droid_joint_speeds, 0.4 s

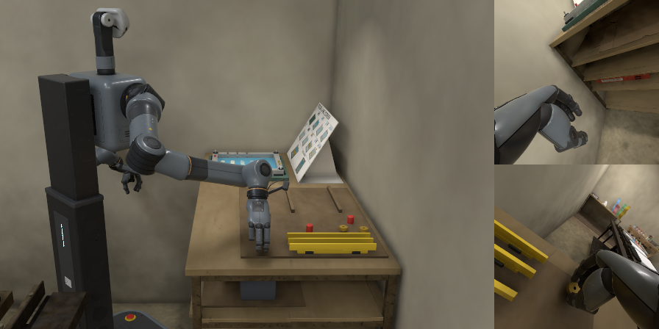R joints -53 54 25 112 34 -95 130, 132 -671 910, 0 -1 -100, -74 -67 0, 18, tips 17 29 123, 25 65 124, 6 63 125, -13 40 62. L joints 21 85 -101 125 -37 -50 124, 290 261 788, 1 0 -100, -100 0 -1, 30, tips 17 -24 124, 26 -70 125, 6 -70 125, -13 -41 66. Torso joints 735. Base. Camera -865 -1546 1597, 69 65 -31, 69 -72 1

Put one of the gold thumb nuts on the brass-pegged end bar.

[-0.12, -0.06, 0.29, 0.41, -0.06, -0.12, -0.39, 0.97, 0.000, 0.000, 0.000, 0.000, 0.000, 0.000, 0.000, 0.000, 0.000, 0.000, 0.003, -0.009, 0.00, 0.01, 0.00, 0.01, 0.00, 0.00, 0.00, 0.69, 0.000, 0.000, 0.000, 0.000, 0.000, 0.000, 0.000, 0.000, 0.000, 0.000, 0.000, 0.000, -0.003, 0.000, 0.000, 0.000]
